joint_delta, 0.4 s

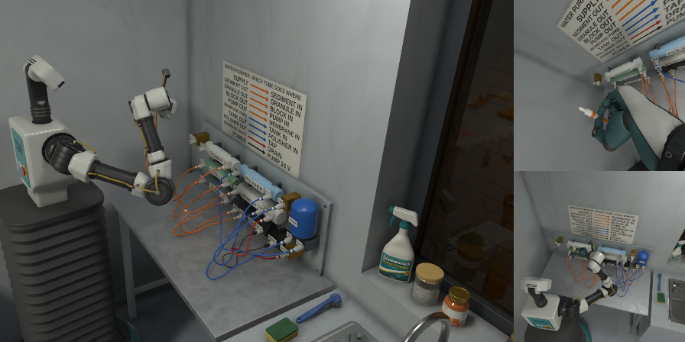R joints 60 42 133 95 -96 122, 392 -127 1401, -4 97 -25, 89 -8 -45, 0, tips 17 36 107, 19 53 109, 7 45 62, -11 43 56, -22 42 51. Torso joints 397. Base. Camera -432 -1691 1970, 59 68 -44, 77 -64 5

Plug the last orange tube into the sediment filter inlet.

R510494495500497510501t501507497i501494497m500500500r500500500l500500500 B500500500
